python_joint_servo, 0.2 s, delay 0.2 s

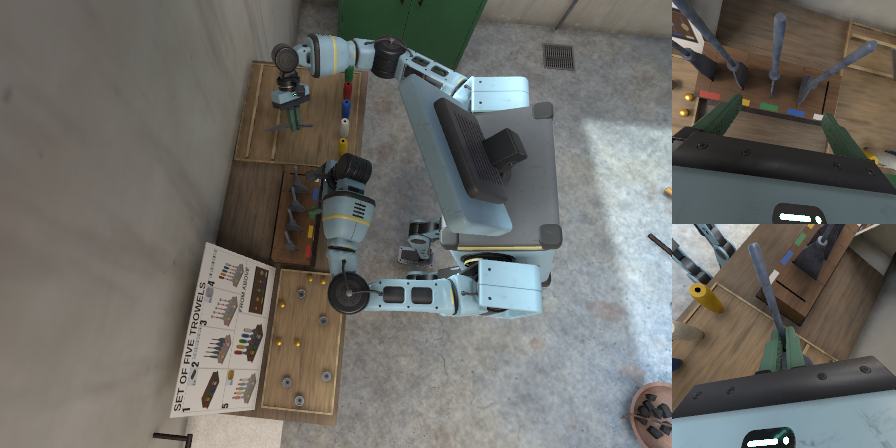R joints 105 37 -69 59 113 -95 64, 601 -240 168, -17 58 -80, 68 65 33, 7. L joints 115 12 -84 104 -118 96 90, 510 -17 187, 49 0 -87, 0 -100 1, 110. Torso joints 421. Base. Camera 425 428 1282, 1 -31 -95, -99 -11 2
right.servo_j([1.832, 0.653, -1.199, 1.031, 1.964, -1.664, 1.126])
right.gripper.move(0.007)
left.servo_j([2.007, 0.206, -1.469, 1.823, -2.068, 1.677, 1.569])
left.gripper.move(0.110)
torso.move(0.421)
base.move(0.000, 0.000, 0.000)

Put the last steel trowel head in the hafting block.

right.servo_j([1.792, 0.677, -1.137, 1.110, 2.140, -1.591, 1.408])
right.gripper.move(0.000)
left.servo_j([2.022, 0.208, -1.483, 1.825, -2.057, 1.665, 1.576])
